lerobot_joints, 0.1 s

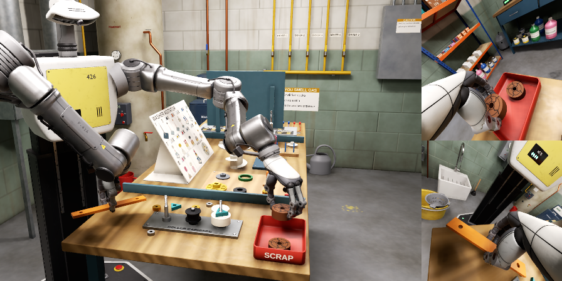R joints 101 37 -128 100 -31 55 48, 425 -80 853, 0 0 -100, -98 20 0, 23, tips 15 30 134, 26 69 135, 7 70 136, -11 47 60. L joints 71 47 -81 78 52 -51 62, 823 232 868, 0 0 -100, -100 0 0, 48, tips 13 -19 134, 26 -84 136, 7 -83 135, -12 -47 60. Torso joints 694. Base. Camera 1366 -557 1324, -70 67 -26, 69 72 -1
{"right_j1.pos": 100.9, "right_j2.pos": 37.4, "right_j3.pos": -128.4, "right_j4.pos": 100.0, "right_j5.pos": -31.0, "right_j6.pos": 55.1, "right_j7.pos": 48.1, "right_grip.pos": 22, "right_thumb_x.pos": 15.3, "right_thumb_y.pos": 30.5, "right_thumb_z.pos": 133.7, "right_index_x.pos": 25.6, "right_index_y.pos": 69.2, "right_index_z.pos": 135.4, "right_middle_x.pos": 6.5, "right_middle_y.pos": 69.7, "right_middle_z.pos": 135.5, "right_ring_x.pos": -10.8, "right_ring_y.pos": 46.8, "right_ring_z.pos": 60.3, "left_j1.pos": 70.8, "left_j2.pos": 46.8, "left_j3.pos": -81.1, "left_j4.pos": 78.4, "left_j5.pos": 51.9, "left_j6.pos": -50.8, "left_j7.pos": 62.3, "left_grip.pos": 47, "left_thumb_x.pos": 13.4, "left_thumb_y.pos": -18.8, "left_thumb_z.pos": 133.8, "left_index_x.pos": 25.9, "left_index_y.pos": -83.7, "left_index_z.pos": 135.5, "left_middle_x.pos": 7.0, "left_middle_y.pos": -83.2, "left_middle_z.pos": 135.0, "left_ring_x.pos": -11.6, "left_ring_y.pos": -47.1, "left_ring_z.pos": 60.0, "t1.pos": 693.7, "forward.pos": 0.0, "left.pos": 0.0, "turn_left.pos": 0.0}

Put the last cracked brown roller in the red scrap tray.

{"right_j1.pos": 100.9, "right_j2.pos": 37.5, "right_j3.pos": -128.4, "right_j4.pos": 100.1, "right_j5.pos": -31.0, "right_j6.pos": 55.2, "right_j7.pos": 48.1, "right_grip.pos": 8, "right_thumb_x.pos": 14.3, "right_thumb_y.pos": 50.5, "right_thumb_z.pos": 127.7, "right_index_x.pos": 24.4, "right_index_y.pos": 58.0, "right_index_z.pos": 131.9, "right_middle_x.pos": 6.1, "right_middle_y.pos": 60.8, "right_middle_z.pos": 132.3, "right_ring_x.pos": -10.8, "right_ring_y.pos": 46.1, "right_ring_z.pos": 60.7, "left_j1.pos": 70.0, "left_j2.pos": 46.4, "left_j3.pos": -81.2, "left_j4.pos": 77.9, "left_j5.pos": 50.5, "left_j6.pos": -50.1, "left_j7.pos": 62.8, "left_grip.pos": 32, "left_thumb_x.pos": 14.4, "left_thumb_y.pos": -40.1, "left_thumb_z.pos": 129.5, "left_index_x.pos": 24.5, "left_index_y.pos": -72.6, "left_index_z.pos": 133.1, "left_middle_x.pos": 6.7, "left_middle_y.pos": -73.0, "left_middle_z.pos": 132.6, "left_ring_x.pos": -11.6, "left_ring_y.pos": -47.1, "left_ring_z.pos": 60.0, "t1.pos": 693.7, "forward.pos": 0.1, "left.pos": 0.1, "turn_left.pos": 0.0}
